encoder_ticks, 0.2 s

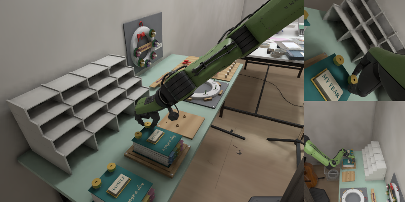R joints -7 43 87 -73 62, 372 -554 80, -20 -19 -96, 52 -85 6, 9, tips 14 30 124, 16 64 125, 6 43 68, -10 40 60. Torso joints 846. Base. Camera 719 -131 518, -56 -64 -53, -73 68 -5
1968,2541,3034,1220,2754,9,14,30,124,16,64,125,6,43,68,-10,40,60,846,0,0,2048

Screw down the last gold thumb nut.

2022,2520,2997,1111,2955,0,16,44,120,17,53,122,6,44,66,-10,41,57,846,0,0,2048
